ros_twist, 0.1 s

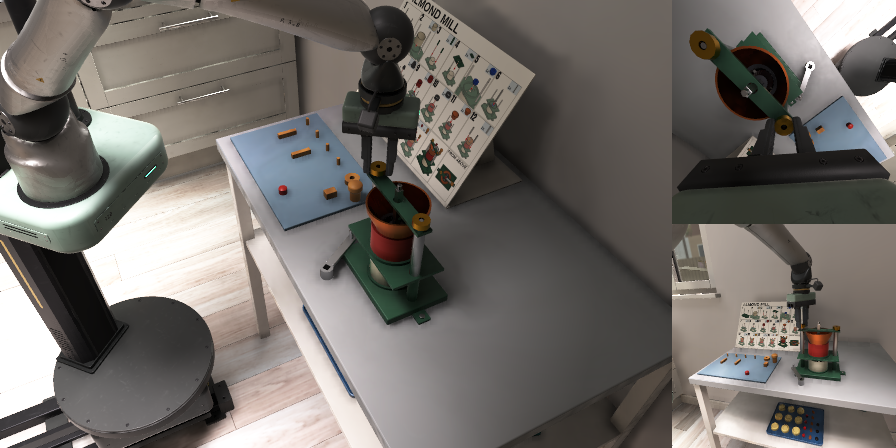R 619 112 209, 0 0 -100, -99 -17 0, 25. Camera 821 -591 806, -26 66 -71, 93 36 -1

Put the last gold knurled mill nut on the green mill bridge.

twist: {linear: {x: 0.000, y: 0.000, z: 0.000}, angular: {x: -0.03, y: 0.00, z: -2.10}}
gripper: {position: 0.001}
